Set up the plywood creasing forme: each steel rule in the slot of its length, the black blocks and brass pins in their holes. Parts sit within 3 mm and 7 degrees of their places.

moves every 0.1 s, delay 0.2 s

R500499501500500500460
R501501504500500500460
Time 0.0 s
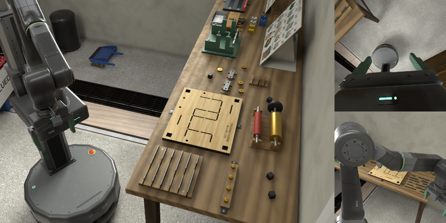C542 R411704437500600500425500434110e382607517

R502504510500500500460
R505509520
R508514531500500500460
R511519540500500500460
R512521546500500500460
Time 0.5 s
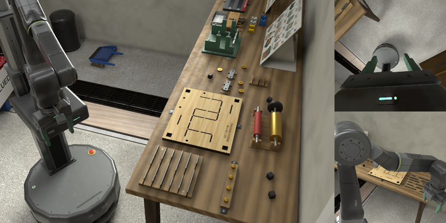C542 R413708446500600500425500434057e381606521

R513523549
R513523549
R513522545500500499500
R511520541
R508515532
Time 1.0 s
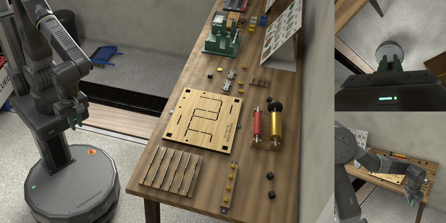C542 R420720471500600499425499434017e379604531

R505509521
R503505510
hold
R500500501
hold
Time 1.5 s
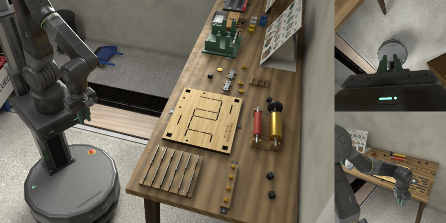C542 R423725481500600500425500434017e378604533

hold
hold
B501501500
B506504500
B515510500
B525517500
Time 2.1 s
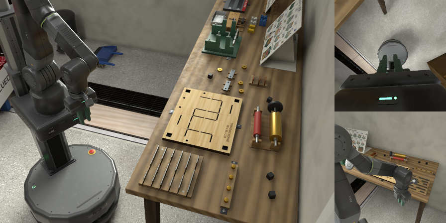C542 R423725482500600500425500434017e379604533

B534524500
B541529500
B546533500
B550536500
B552537500
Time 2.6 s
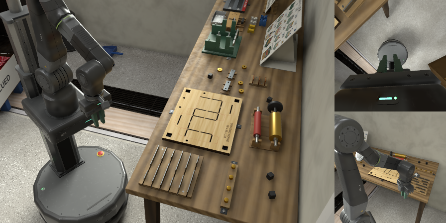C542 R444725477500600500425500434017e402604528

B551536500
B549535500
B545532500
B539528501
B532522501
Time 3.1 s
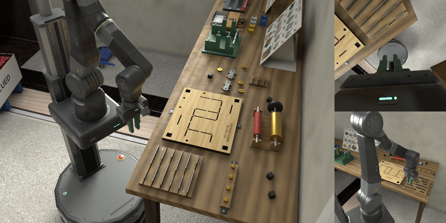C542 R478725469500600500425500434017e436604520

B523516500
B513510499
hold
hold
hold
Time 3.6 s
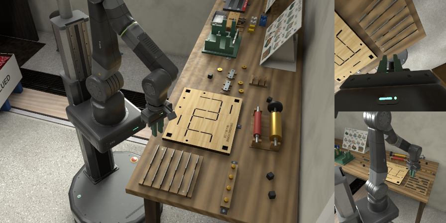C542 R494725466500600500425500434017e448604518

hold
hold
hold
hold
R499501500500502500500
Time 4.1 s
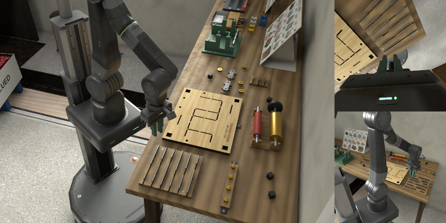C542 R493725466500600500425500434017e448604518

R499502500500506500500
R499505500500510500500
R499507500500514500500
R498510500500517500500
R498512500500518500500
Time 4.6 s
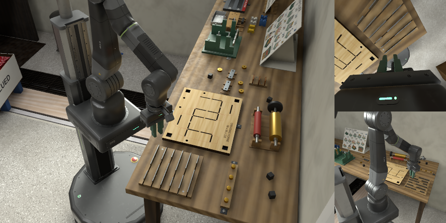C542 R493727466500600500416500445017e450604516

R498515501500518500500
R498518501500518500500
R497520500500518500500
R497521500500518500500
R497520500500518500500
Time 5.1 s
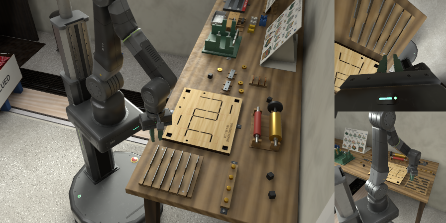C542 R492737466500600500403500477017e456606512

R497518500500518500500
R498516500500518500500
R498513501500518500500
R498510501499517500500
R498508500499516500500
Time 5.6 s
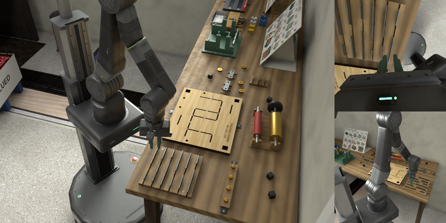C542 R491746466500600500401500512017e464609506

R499508500500512500500
R499508500500507500500
R499505501
hold
hold
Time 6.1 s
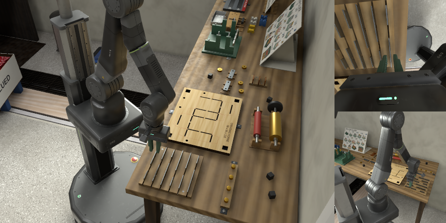C542 R490751466499600500405500531017e468610503

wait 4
R499499500
hold
hold
hold
R500505500
R500510500500501500500
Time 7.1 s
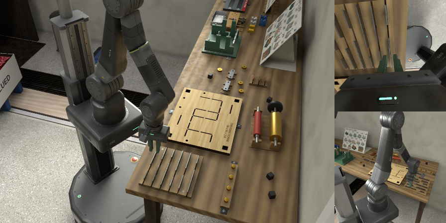C542 R490750466499600500405500530017e468610503

R500512500
R499512501
R499510501
R500507500
hold
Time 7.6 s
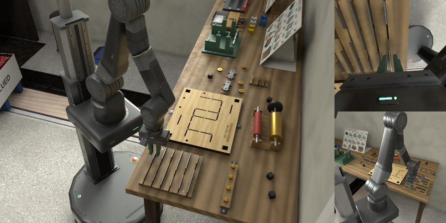C542 R490757466499600500405499531017e473613499

hold
R499499501500500500483
hold
R499500500
hold
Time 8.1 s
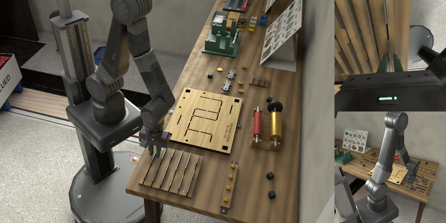C542 R490757466499600500405499531007e474613498

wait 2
R500494500
R500487501
R501480502500499499500
R502476505500497499500
R507481511500493500500
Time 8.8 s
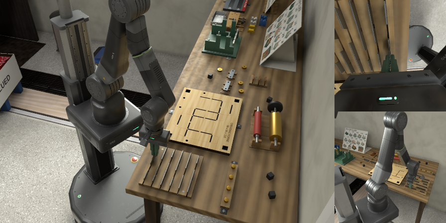C542 R490754466499600500405499531002e469611502

R513490519500488500500
R520497527500484500500
R524500533500483500500
R526500536501482500500
R527499538501482500500
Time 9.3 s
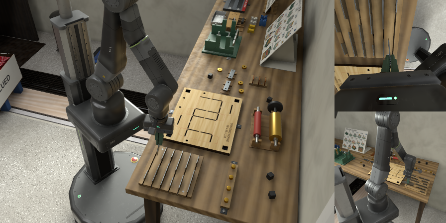C542 R497747476500600499401500511002e467608512

R528499538501482500500
R528500538501481499500
R528500538501481499500
R528500539500482500500
R528500539500482500500
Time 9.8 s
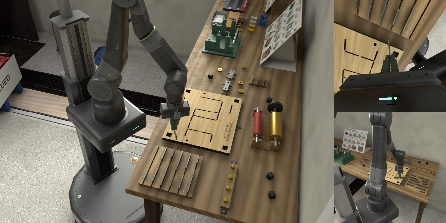C542 R513747497500600499403500476002e472609521

R529500538501481500500
R528500537501481500500
R528499537501482499500
R528499538501482499500
R528500538501482500500
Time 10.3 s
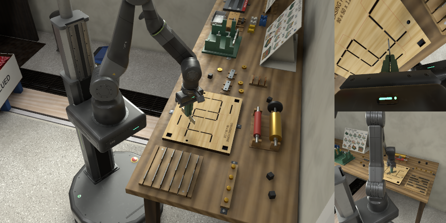C542 R528747518499600499418499443002e479612530

R527500538500482500500
R527499537500482500500
R527499537501482499500
R526500536501482499500
R523502532501482500500
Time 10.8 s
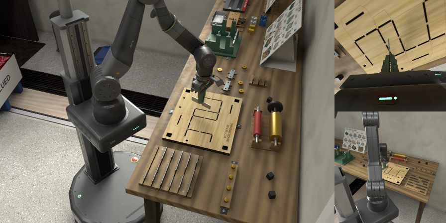C542 R544747539500600499442499418002e487617541

R519504526500484500500
R513507518500488500500
R508510511501493500500
R503507504501497499500
hold
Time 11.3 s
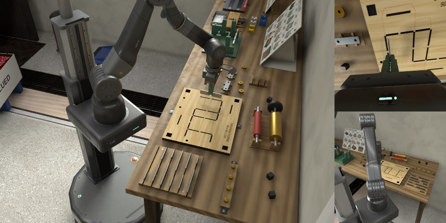C542 R555750554500600499468499405002e494622548

hold
R500499500500500500500
R500499500
hold
R499503499
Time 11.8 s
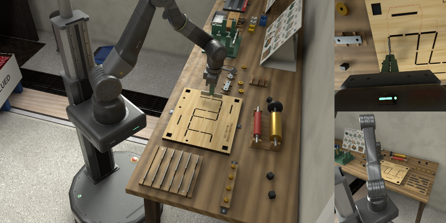C542 R556751555500600500469500405002e495623548

R499507499
R499509499
R499508500
R499507500
R499507500
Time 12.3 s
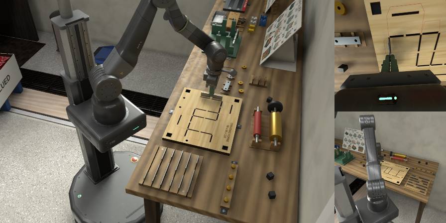C542 R555754554500600500469500405002e497624549

R500507500
R500506500
R499503500
hold
hold
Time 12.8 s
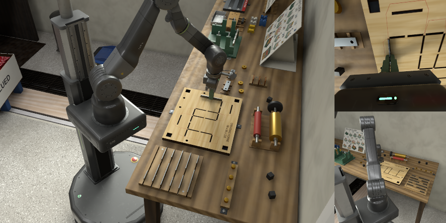C542 R556758554500600500469500405002e499626550

R499501500500500500515
hold
hold
hold
hold
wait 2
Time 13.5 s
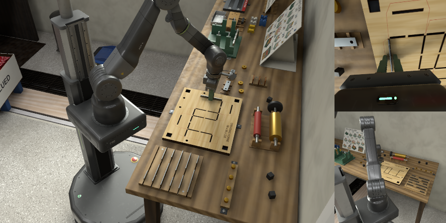C542 R556758555500600500469500405017e499626550

hold
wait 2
R499499499
hold
R499500499
hold
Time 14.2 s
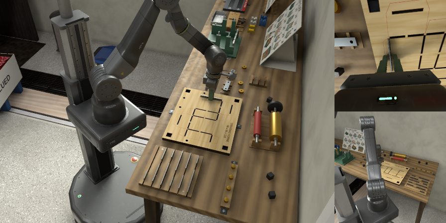C542 R555758554500600500469500405017e499626550

hold
R499498499
R499493499
R498487498500501500500
R495481491500504500500
R491478482500508500500
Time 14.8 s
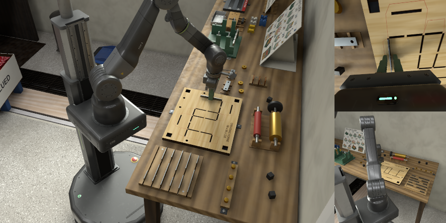C542 R555756554500600500468500405017e497624549

R485485469500513500500
R480494460500517500500
R477498454500519500500
R476499452500519500500
R475500451500519500500
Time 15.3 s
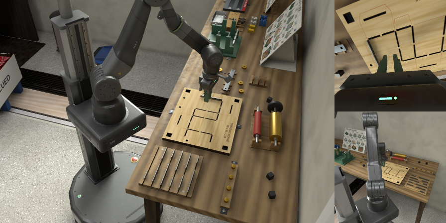C542 R547749536500600500445500417017e489617538

R475500451499519500500
R475499451499519500500
R476499451500518500500
R475500450500518500500
R475500450499519500500
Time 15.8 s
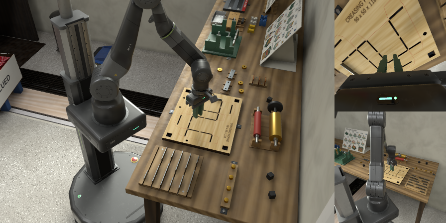C542 R533749509500600500419500442017e484614525

R475499451499519501500
R476499451499519501500
R476500451499519500500
R475500451499519500500
R475499451500519500500
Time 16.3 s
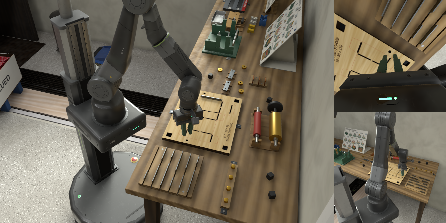C542 R520749482500600500403500475017e480613512

R476499451500518500500
R476500450499518500500
R476500451499519501500
R478499455499518501500
R481500461499516500500
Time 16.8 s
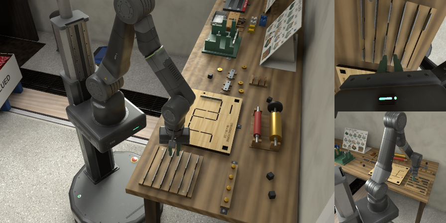C542 R507749455500600501401500511017e476614497

R487503472499513500500
R492505484499508501500
R496503493
R499500498500501500500
hold
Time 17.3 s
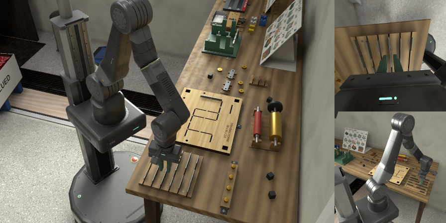C542 R500751441499600500405499530017e475617489

hold
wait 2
R499500502
hold
R500499502
R500499501
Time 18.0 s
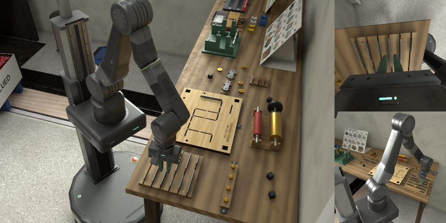C542 R500751442500600500405500531017e475617489

hold
hold
R499504500
R499509500
R499512500
R499512501
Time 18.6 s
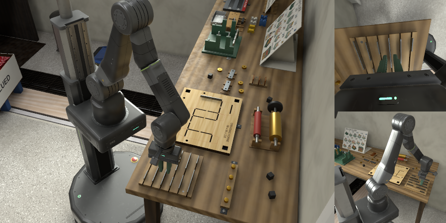C542 R500753441500600500405500531017e476618488

R499510501
R499506501
R499503500
hold
hold
